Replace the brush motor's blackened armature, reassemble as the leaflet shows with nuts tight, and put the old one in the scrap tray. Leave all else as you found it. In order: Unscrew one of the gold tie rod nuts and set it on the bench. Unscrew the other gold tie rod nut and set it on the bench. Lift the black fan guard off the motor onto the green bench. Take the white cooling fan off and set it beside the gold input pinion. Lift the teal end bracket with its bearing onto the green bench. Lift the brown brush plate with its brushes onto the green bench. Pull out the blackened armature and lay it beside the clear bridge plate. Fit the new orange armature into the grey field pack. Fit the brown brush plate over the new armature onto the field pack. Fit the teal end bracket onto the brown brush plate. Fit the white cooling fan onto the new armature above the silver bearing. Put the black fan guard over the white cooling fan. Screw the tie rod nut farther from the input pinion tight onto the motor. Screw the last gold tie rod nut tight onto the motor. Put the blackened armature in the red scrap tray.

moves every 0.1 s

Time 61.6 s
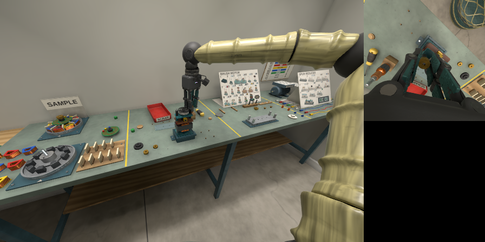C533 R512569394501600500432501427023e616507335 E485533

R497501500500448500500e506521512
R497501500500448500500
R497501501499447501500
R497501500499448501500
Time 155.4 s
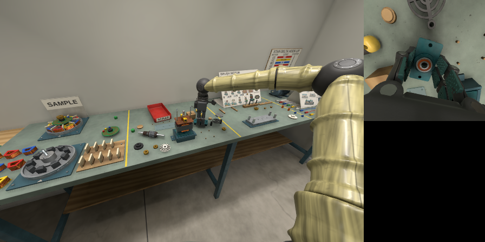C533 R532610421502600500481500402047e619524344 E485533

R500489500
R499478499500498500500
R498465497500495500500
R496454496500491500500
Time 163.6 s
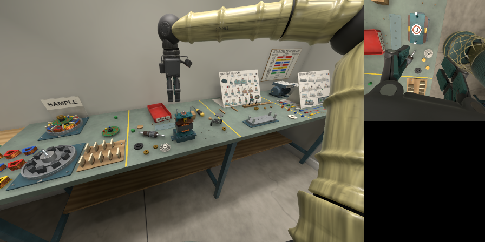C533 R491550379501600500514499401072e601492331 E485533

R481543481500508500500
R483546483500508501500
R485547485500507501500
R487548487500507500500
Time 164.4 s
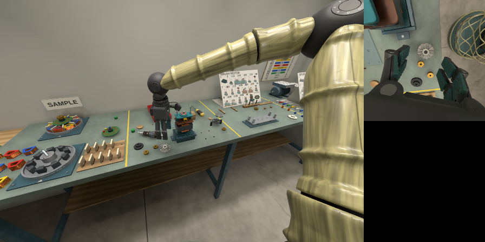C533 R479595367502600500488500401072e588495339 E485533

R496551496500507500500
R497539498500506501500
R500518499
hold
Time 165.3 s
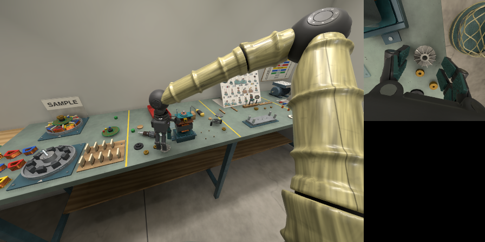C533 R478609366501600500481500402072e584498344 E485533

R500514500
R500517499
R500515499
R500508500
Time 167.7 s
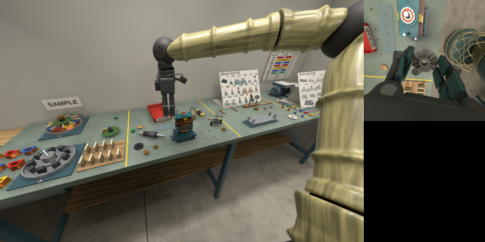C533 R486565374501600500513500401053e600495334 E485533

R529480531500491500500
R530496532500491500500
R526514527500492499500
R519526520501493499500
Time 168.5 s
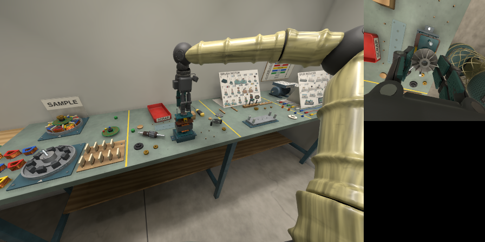C533 R503569391501600500533499406053e610505337 E485533

hold
hold
Re498497498
R499501499
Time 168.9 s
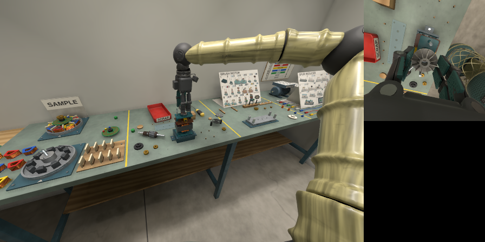C533 R503570391501600500533499406053e609505337 E485533

R499502499
R500503500
R500503500
R500504499
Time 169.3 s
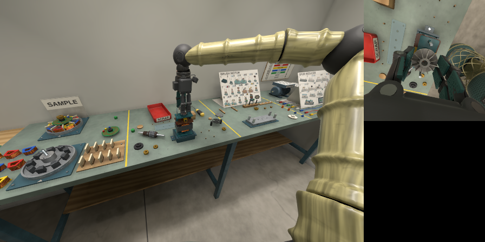C533 R503571391501600500533499406053e609505337 E485533

R500504499
R500505500
R499505500
R499505500
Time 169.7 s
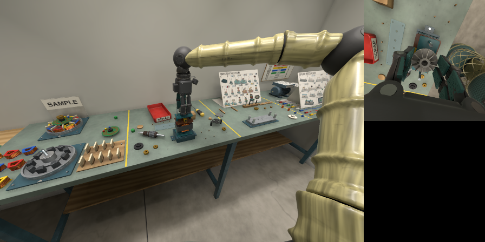C533 R503573391501600500533499406053e609506338 E485533

R499504499
R500504499
R500505500
R500505500
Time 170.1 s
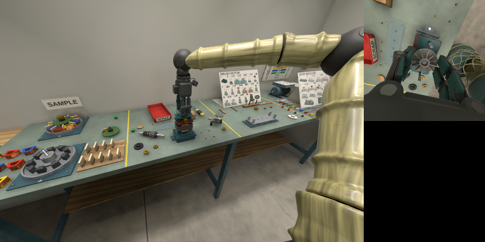C533 R503575391501600500533500406053e610506338 E485533

R499504500
hold
R499500500
hold
hold
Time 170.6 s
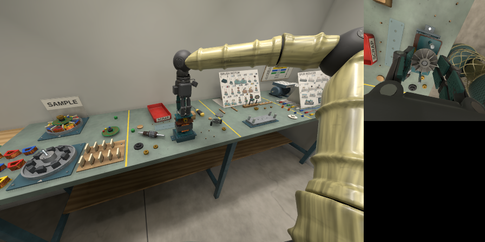C533 R502575391501600500533499406053e609506338 E485533

R500500499500500500540
R500500500500500500540
R500500500500500500540
R500499500500500500530
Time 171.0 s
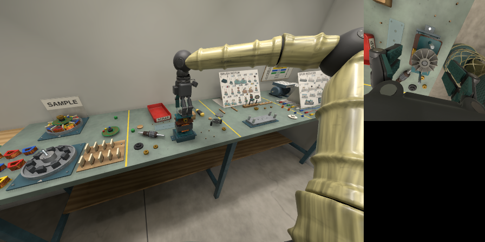C533 R503576391501600500533499406099e610506338 E485533

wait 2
R499500499
hold
R500498500
R500490500
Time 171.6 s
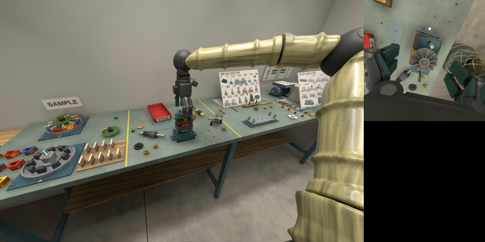C533 R503575391501600500533499406104e610506338 E485533

R501482500500498500500
R507482504500493500500
R517488509500486500500
R530501517500478500500
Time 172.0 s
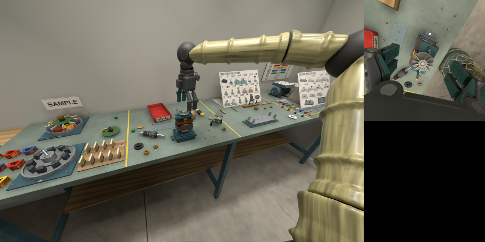C533 R508568394501600500548499412104e612507337 E485533

R541512523500472500500
R546521526500468500500
R548526526500466500500
R547530525501465499500
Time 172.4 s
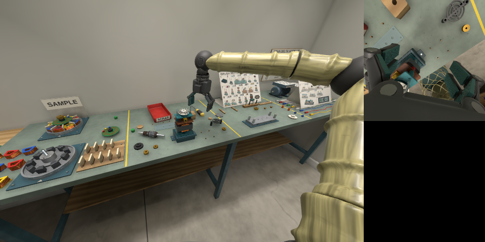C533 R526577404500600499580500440104e626520337 E485533

R546532525501465499500
R544533525500465499500
R543536524500465499500
R540537522501466500500
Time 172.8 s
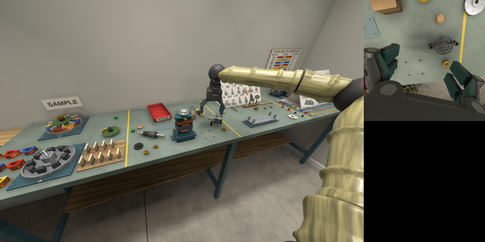C533 R548594416500600499600500497104e636534336 E485533

R536536520501468500500
R527531515501474499500
R518524510501481499500
R508512504501490499500
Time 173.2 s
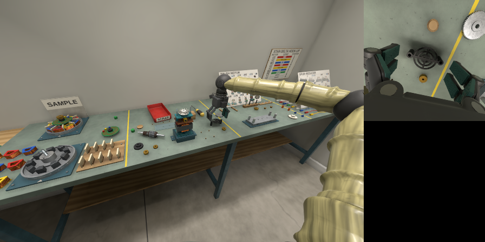C533 R559606422500600500595500532104e641543335 E485533

hold
hold
R499499500500500500500
hold
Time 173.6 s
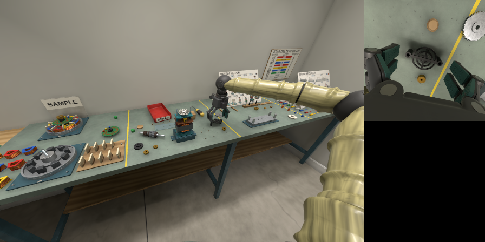C533 R559607422501600500594499533104e642544335 E485533

hold
R498508500
R498517501
R499521502
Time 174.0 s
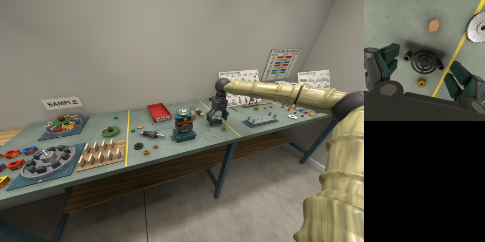C533 R559612423501600500594499533104e641545336 E485533

R500518501
R500510499
hold
hold
hold
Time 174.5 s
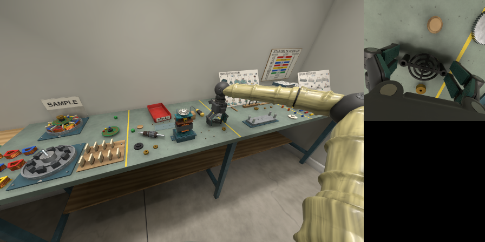C533 R559616423501600500594499533104e642546336 E485533

R499499500500500500475
hold
hold
hold
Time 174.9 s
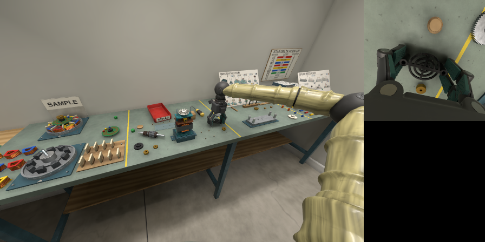C533 R559615423501600500594499533084e641546336 E485533

R500495500
R500487500500500500494
R497474498
R494461496
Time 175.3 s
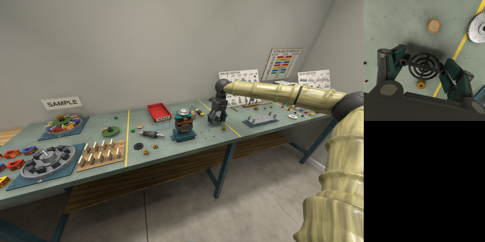C533 R559612423500600500594500533084e641544336 E485533

R488455493
R482453490
R477454487
R473456485
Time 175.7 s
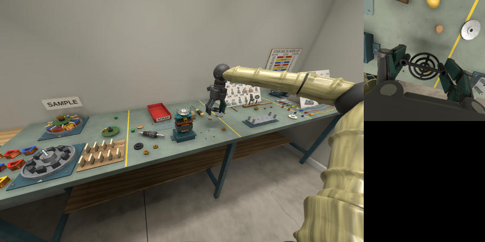C533 R551590419501600500594499533084e638536335 E485533

R469459483
R467463481
R464466480
R463469479
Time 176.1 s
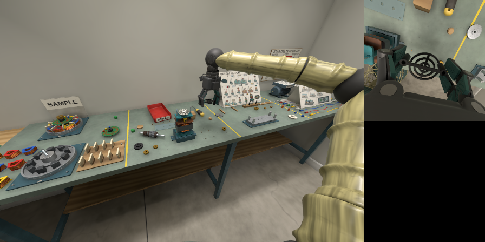C533 R537573411501600500594499533084e631526336 E485533

R461472479
R459474477
R457478476e477484507
R456483475e476485507
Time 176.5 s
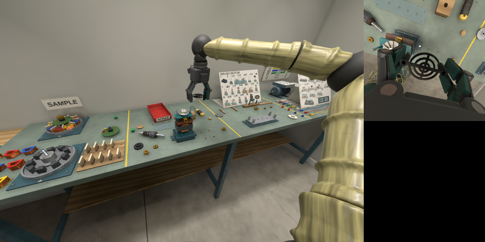C533 R519561401501600500594499533084e621517339 E485533

R459492477
R464501480
R474511486
R487517493
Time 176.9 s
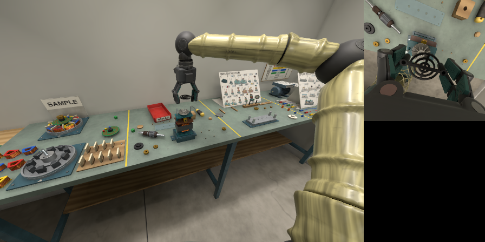C533 R505560392501600500594499533084e612513341 E485533

R496514498
hold
hold
hold
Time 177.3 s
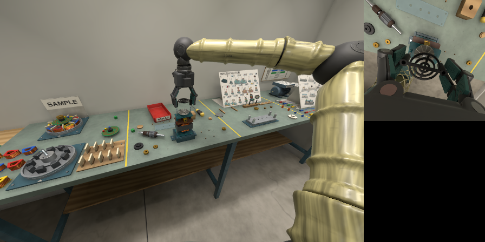C533 R503565391501600500594499533084e612514342 E485533

R500501500
R500504500500499500500
R499505499
R499505499
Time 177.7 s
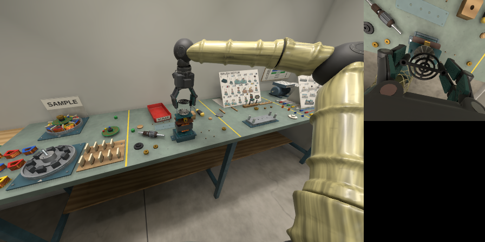C533 R503566391501600500594499534084e612514342 E485533

R500505500
R500505500
R500505500
R499505500
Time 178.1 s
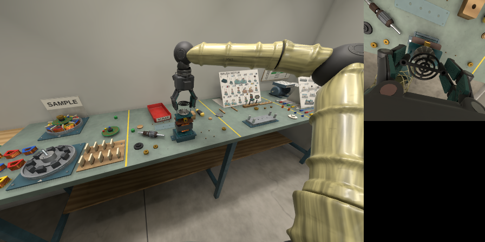C533 R503569391501600500594499534084e613515343 E485533

R499505499
R499505499
R500505500
R500505500
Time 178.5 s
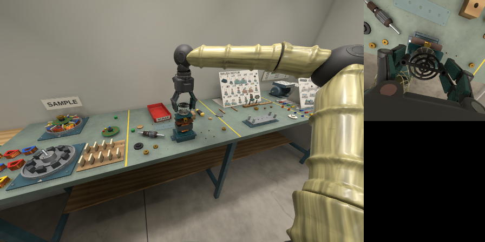C533 R503571391501600500594499534084e613516343 E485533

R499505500
R499505500
R500505500
R500505500
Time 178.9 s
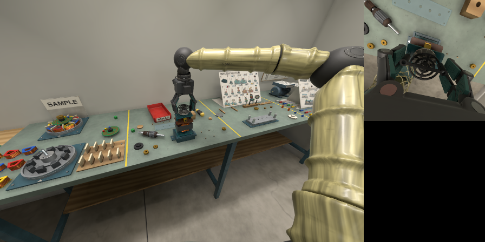C533 R503573391501600500594499534084e613517344 E485533

R499505500
R499506500
R499506500
R500506500
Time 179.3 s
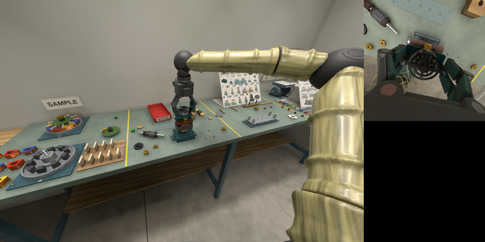C533 R503576391501600500594499534084e613518344 E485533

R500505500
R499505500
R499504499
R499501499
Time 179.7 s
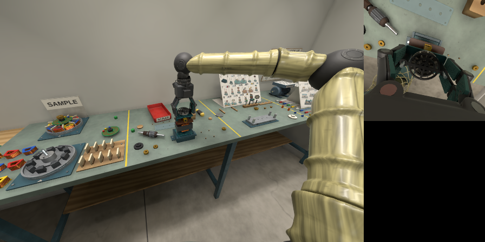C533 R503578391501600500594499534084e613518344 E485533

hold
hold
R500501500500500500520
R500500500
hold
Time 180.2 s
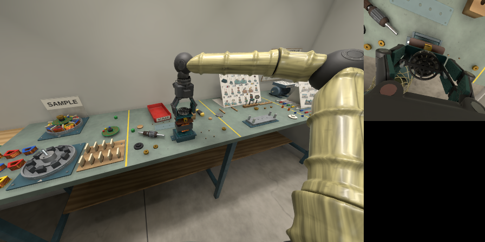C533 R503578391501600500594499534087e614518344 E485533

hold
hold
hold
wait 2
R499495500
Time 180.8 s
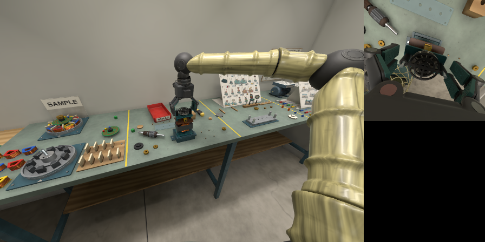C533 R503578391501600500594499534104e614518344 E485533

R499486500
R501476500
R505468500
R514469503
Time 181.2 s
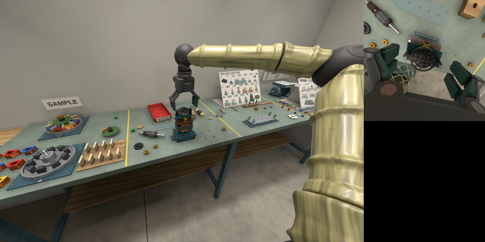C533 R504568391501600500594499534104e614515342 E485533

R527478506
R539489509
R545499510
R546508510
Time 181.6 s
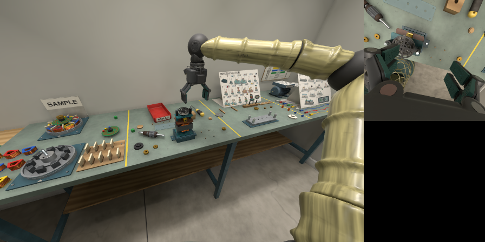C533 R520562395500600500594500534104e624518337 E485533

R545514510
R544518510
R544521510
R542524510
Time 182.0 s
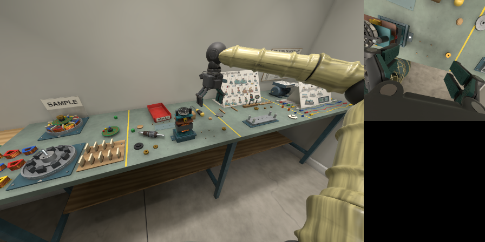C533 R540570400500600500594500534104e637528331 E485533

R539527509
R537531508
R535533508
R532536507500501499500
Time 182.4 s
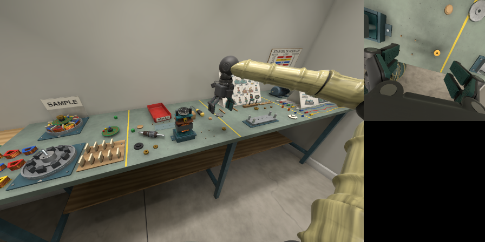C533 R557584404500600500594500534104e648539326 E485533

R528539507
R522542505
R515545503
R508536502
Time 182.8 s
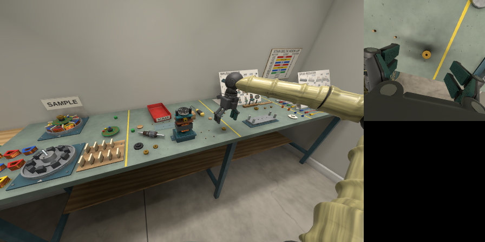C533 R567602406501600499594500533104e653548323 E485533

R503517500
hold
hold
hold
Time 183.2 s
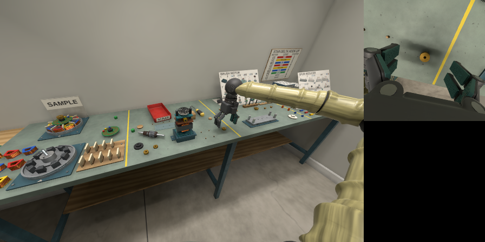C533 R568607406501600500594499533104e654549323 E485533

R499507501500500500460
R499515501500500500460
R499518500500500500460
R499516500500500500460
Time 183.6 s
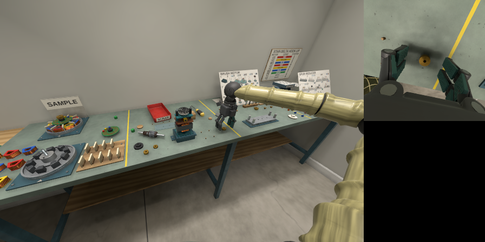C533 R567611406501600500594499533077e654551323 E485533

R499508499501500500477
R499502499
R500499499500500500500
hold
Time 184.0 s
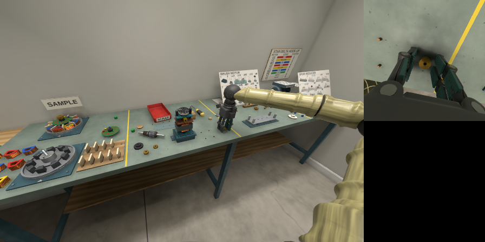C533 R567615406501600500594499533042e654551323 E485533

R499500500500500500460
R499500500500500500460
R499499500500500500470
hold
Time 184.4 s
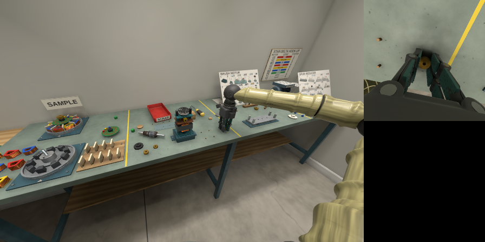C533 R567615406501600500594499533022e654551324 E485533

R499498499
R499490499
R499480499500499500500
R494467499500497500500
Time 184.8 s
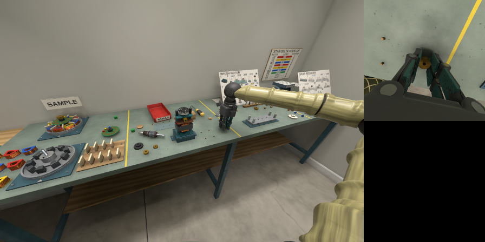C533 R567612406501600500594500533022e654550323 E485533

R489458498500495500500
R481454496500494500500
R475454494500494499500e486480509
R469456493500494499500
